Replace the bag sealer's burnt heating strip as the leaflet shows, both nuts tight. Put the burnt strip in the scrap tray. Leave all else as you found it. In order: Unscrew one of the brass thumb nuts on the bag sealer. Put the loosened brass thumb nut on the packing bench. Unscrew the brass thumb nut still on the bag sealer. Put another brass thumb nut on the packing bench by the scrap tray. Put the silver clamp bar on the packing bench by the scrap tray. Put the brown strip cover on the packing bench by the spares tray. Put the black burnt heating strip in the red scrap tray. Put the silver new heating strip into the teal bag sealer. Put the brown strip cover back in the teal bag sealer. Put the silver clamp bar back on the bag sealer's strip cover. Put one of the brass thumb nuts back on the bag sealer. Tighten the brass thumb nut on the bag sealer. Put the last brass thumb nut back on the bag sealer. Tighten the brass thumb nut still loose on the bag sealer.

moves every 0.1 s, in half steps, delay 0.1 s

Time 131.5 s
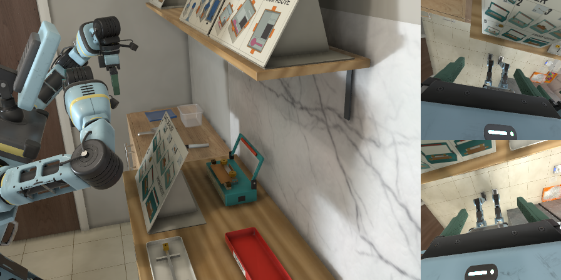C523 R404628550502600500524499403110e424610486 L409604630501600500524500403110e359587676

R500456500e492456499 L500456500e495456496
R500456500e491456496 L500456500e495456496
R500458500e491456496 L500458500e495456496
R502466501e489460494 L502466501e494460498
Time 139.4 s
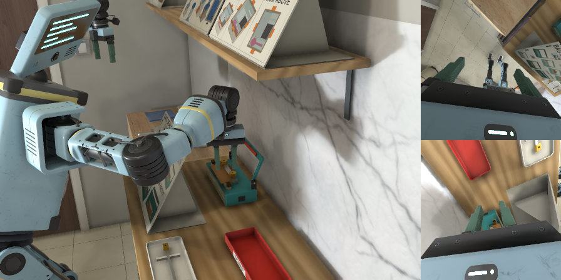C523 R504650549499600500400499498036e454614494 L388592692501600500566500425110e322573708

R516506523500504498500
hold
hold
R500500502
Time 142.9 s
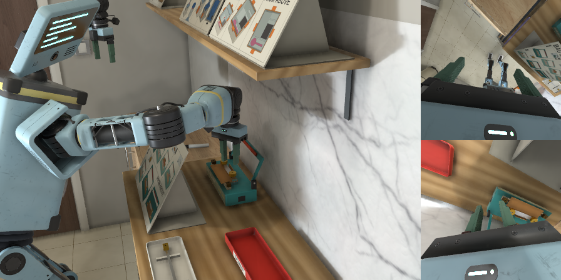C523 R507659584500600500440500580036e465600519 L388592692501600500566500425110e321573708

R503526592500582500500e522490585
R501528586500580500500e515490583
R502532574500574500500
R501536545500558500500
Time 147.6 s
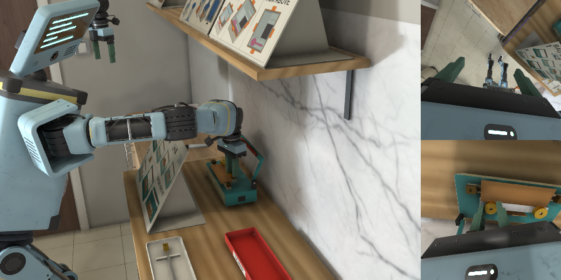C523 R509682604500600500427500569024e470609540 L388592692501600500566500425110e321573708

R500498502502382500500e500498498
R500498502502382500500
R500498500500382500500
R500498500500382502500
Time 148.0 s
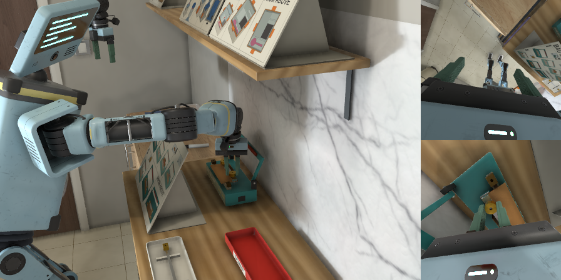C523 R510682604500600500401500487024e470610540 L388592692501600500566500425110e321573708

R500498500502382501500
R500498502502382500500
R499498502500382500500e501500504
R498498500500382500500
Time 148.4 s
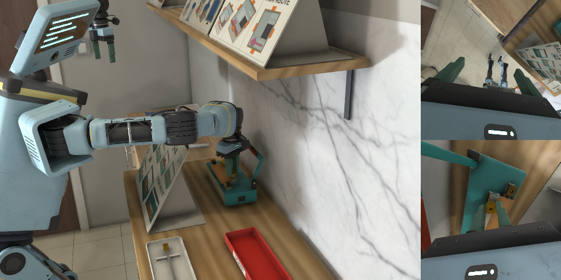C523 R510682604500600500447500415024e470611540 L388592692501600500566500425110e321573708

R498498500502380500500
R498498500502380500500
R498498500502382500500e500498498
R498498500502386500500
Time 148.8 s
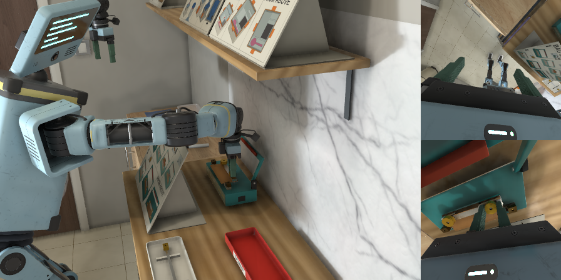C523 R510682604500600500542500409024e470612539 L388592692501600500566500425110e321573708

R498498500500408500500
R500498500500436500500
R500498500500466500500
hold
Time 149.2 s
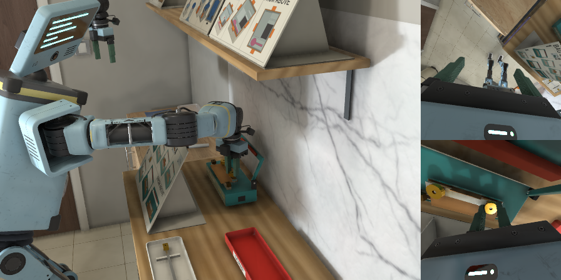C523 R510682604500600500574500433024e470613539 L388592692501600500566500425110e321573708

hold
hold
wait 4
R500496500500500500510
R500496500500500500507
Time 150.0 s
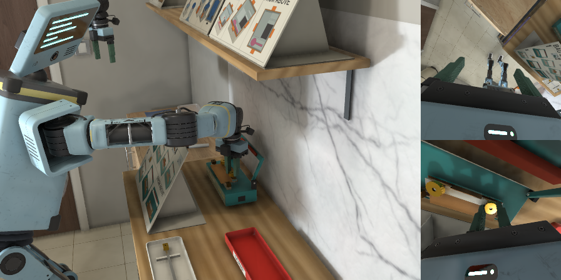C523 R510682604500600500575500433031e470612539 L388592692501600500566500425110e321573708

hold
hold
R500498498500514500500
R500492500500538500500
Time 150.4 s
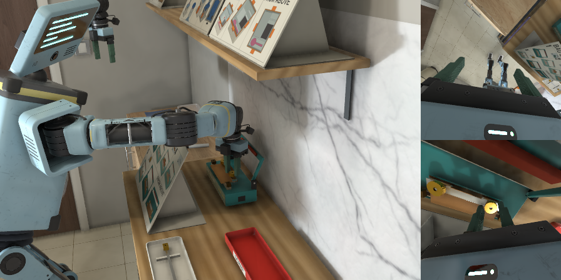C523 R509681604500600500569500428031e470612539 L388592692501600500566500425110e321573708

R500490500500568500500
R500494500500596502500e500490502
R500498500500612502500
R500500500500616500500
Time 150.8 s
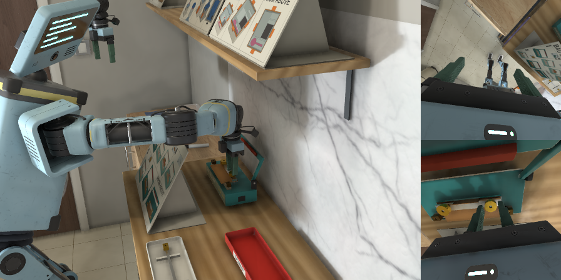C523 R509680604500600500503500400031e470611539 L388592692501600500566500425110e321573708

R500500500498618500500
R500500500498618500500
R500500500500618500500e500494502
R500500500500618500500
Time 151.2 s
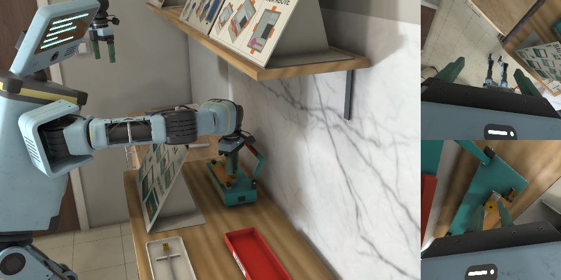C523 R510680604500600500433500426031e470610539 L388592692501600500566500425110e321573708

R500498500500618500500
R498502500498618500500e499492502
R500500500500618500500
R500498500500618500500
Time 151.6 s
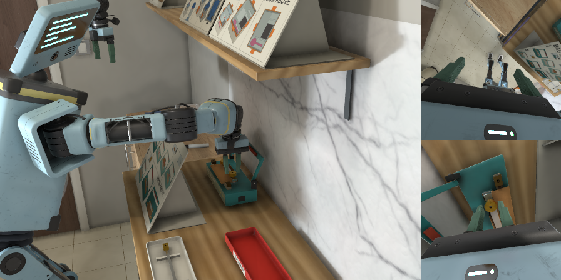C523 R509680604500600500401500517031e470609540 L388592692501600500566500425110e321573708

R500500500500620500500
R500500500500618500500e501492504
R500500500498618500500
R500500500499618502500
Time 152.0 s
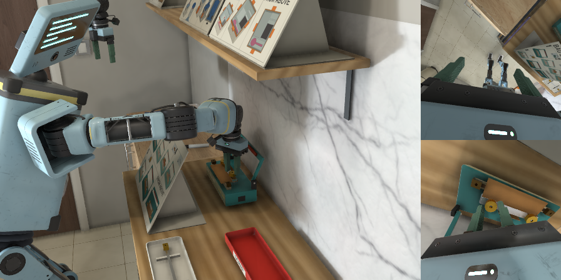C523 R509680604500600500451500587031e470608540 L388592692501600500566500425110e321573708

R500500500500618500500
R500500500500618500500e498488500
R500500500498618500500
R500498502498618500500
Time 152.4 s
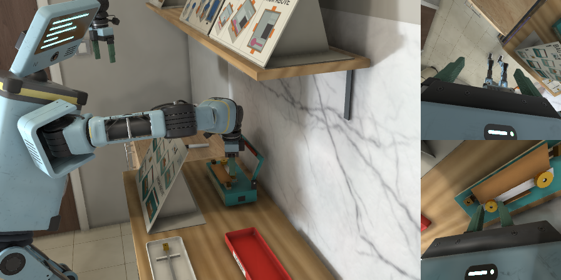C523 R510680604500600500526500597031e470606540 L388592692501600500566500425110e321573708

R500502500498618500500
R500500500500618500500
R500500498500618500500e499486502
R500500498500616500500
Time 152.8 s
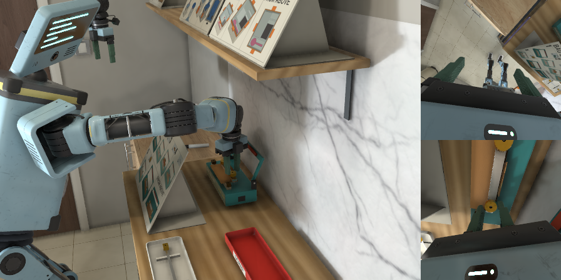C523 R509680604500600500591500541031e470605541 L388592692501600500566500425110e321573708

R500502502500604500500
R500510500499582502500
R500510500498554500500
R500506500500524500500
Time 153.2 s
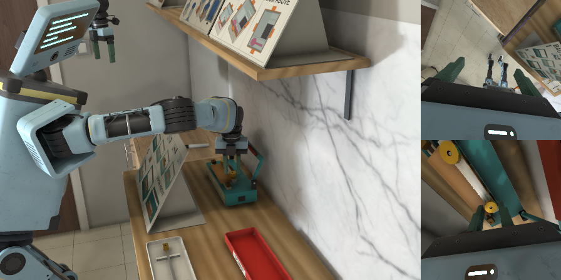C523 R510681604500600500598500480031e470604542 L388592692501600500566500425110e321573708

R500500500500504500469
R500500500
hold
hold
R500500500502486500500
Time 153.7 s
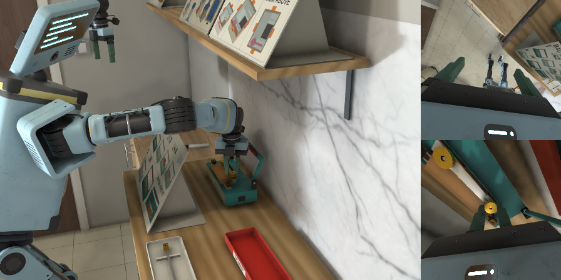C523 R509681604500600500597500478026e470604542 L388592692501600500566500425110e321573708

R500500500502462500500
R500500500500432500500
R500500500500404500500
R500500500500388500500
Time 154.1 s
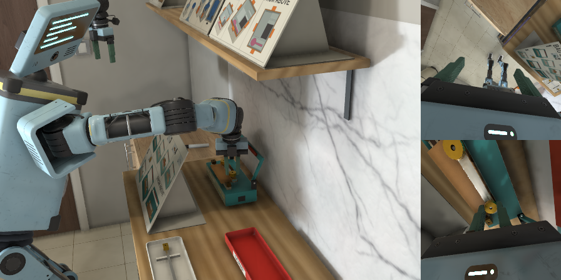C523 R510681604500600500597500525026e470606541 L388592692501600500566500425110e321573708

R498500500502384500500e501504498
R498500500502382500500
R498500500502382500500
R498500500502382500500
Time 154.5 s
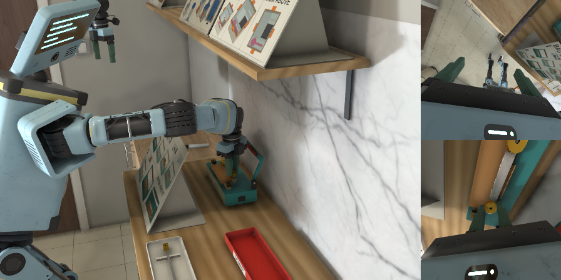C523 R510681604500600500542500591026e470607541 L388592692501600500566500425110e321573708

R498500500502382500500e500502498
R498500500502382500500
R498500500502382500500
R498500500502382500500
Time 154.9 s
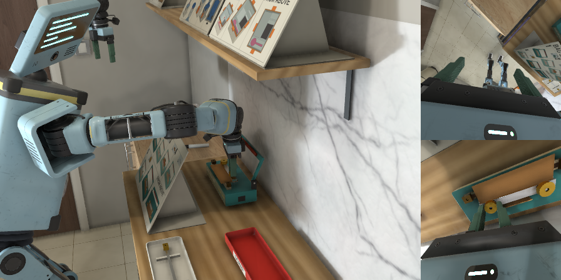C523 R510681604500600500456500590026e470608540 L388592692501600500566500425110e321573708

R498500500502382500500
R498500499500382500500e499500496
R498500499500382500500
R500500498500382500500
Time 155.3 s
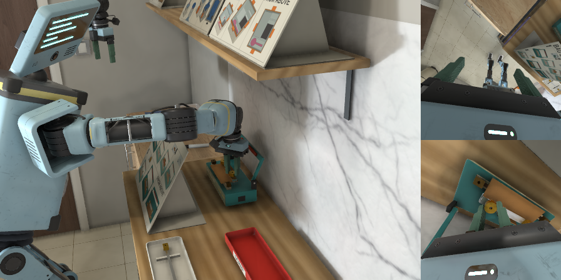C523 R510681604500600500403500523026e470609540 L388592692501600500566500425110e321573708

R500500498500382500500
R500500498500382500500
R500500500500382500500e500500502
R500498500500382500500
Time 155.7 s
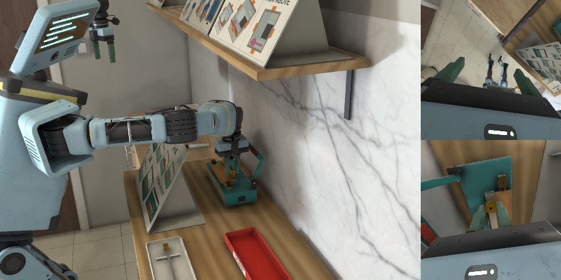C523 R509681604500600500421500439026e470611540 L388592692501600500566500425110e321573708

R500498500500382500500
R500498500502382500500
R500498500502382500500
R500498500502382500500e500498498
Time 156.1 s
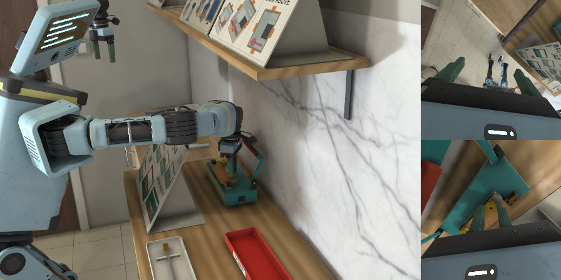C523 R509681604500600500486500401026e470612539 L388592692501600500566500425110e321573708

R500498500502382500500
R500498500502394500500
R500498500500416500500
R500500500500446500500
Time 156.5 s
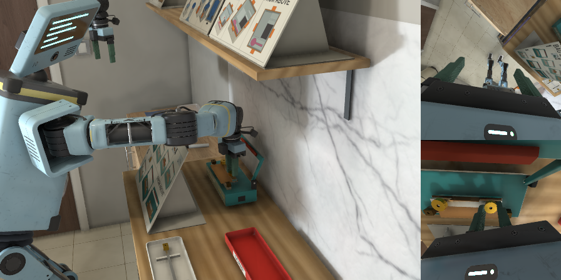C523 R509681604500600500562500422026e470612539 L388592692501600500566500425110e321573708

R500500500500476500500
hold
hold
hold
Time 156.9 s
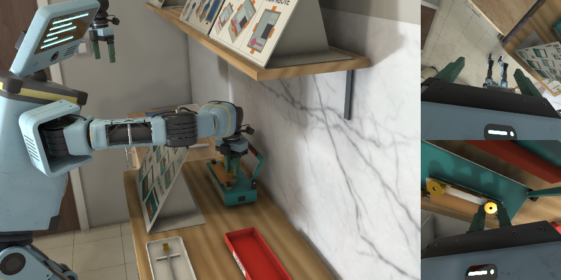C523 R509681604500600500575500433026e470613539 L388592692501600500566500425110e321573708

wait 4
R500502500500500500510
R500502500500500500505
hold
hold
R500496502500514500500
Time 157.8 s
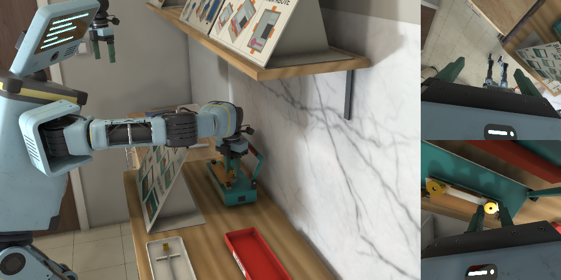C523 R509681604500600500575500433031e470613539 L388592692501600500566500425110e321573708

R500492502500538500500
R500492500500568500500e500492500
R500496498500596500500e500490498
R500498500500612500500
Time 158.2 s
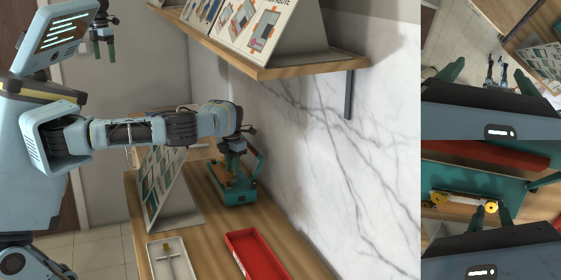C523 R509680604500600500545500411031e470611539 L388592692501600500566500425110e321573708

R500500500500618500500
R500502500500618500500
R500500500500618500500e500492502
R500500500500618500500
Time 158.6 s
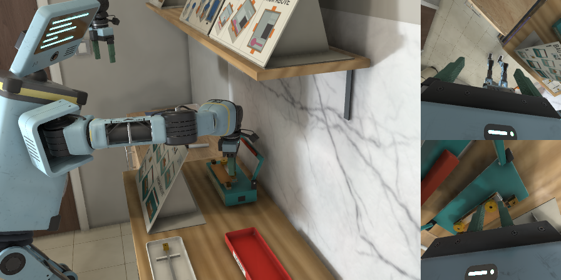C523 R509680604500600500460500408031e470611539 L388592692501600500566500425110e321573708

R500498500500618500500
R500500500500618502500
R500500500500618502500e501494504
R500502500498618500500
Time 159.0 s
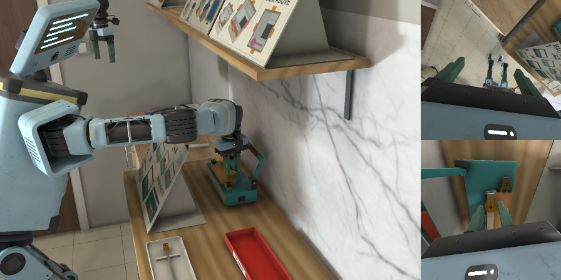C523 R509680604500600501404500473031e470610539 L388592692501600500566500425110e321573708

R500500500498618500500
R500498500500618500500
R500498500500618500500e498488500
R500500500500618500500
